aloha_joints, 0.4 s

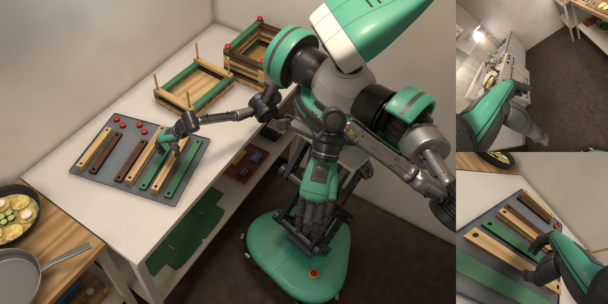R joints -2 14 15 113 -14 -90 48, 395 -436 76, -1 0 -100, 46 -89 0, 40, tips 15 19 125, 23 75 126, 7 74 125, -10 41 66, -21 39 60. L joints 107 53 -71 121 75 -115 87, 409 198 451, 0 1 -100, -87 -50 0, 96, tips 15 12 123, 21 -106 124, 4 -106 125, -13 -107 122, -28 -104 102. Torso joints 388. Base. Camera 851 445 1244, -41 -48 -77, -74 67 -3
[1.859, 0.932, -1.242, 2.107, 1.310, -2.012, 1.514, 1.00, 0.015, 0.012, 0.123, 0.021, -0.106, 0.124, 0.004, -0.106, 0.125, -0.013, -0.107, 0.122, -0.028, -0.104, 0.102, -0.041, 0.236, 0.258, 1.980, -0.249, -1.567, 0.840, 0.42, 0.015, 0.019, 0.125, 0.023, 0.075, 0.126, 0.007, 0.074, 0.125, -0.010, 0.041, 0.066, -0.021, 0.039, 0.060, 0.388, 0.000, 0.000, 0.000]

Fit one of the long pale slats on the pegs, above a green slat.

[1.860, 0.933, -1.242, 2.107, 1.311, -2.012, 1.514, 1.00, 0.015, 0.012, 0.123, 0.021, -0.106, 0.124, 0.004, -0.106, 0.125, -0.013, -0.107, 0.122, -0.028, -0.104, 0.102, -0.052, 0.230, 0.255, 1.973, -0.253, -1.547, 0.850, 0.42, 0.015, 0.019, 0.125, 0.023, 0.075, 0.126, 0.007, 0.074, 0.125, -0.010, 0.041, 0.066, -0.021, 0.038, 0.059, 0.388, 0.000, 0.000, 0.000]
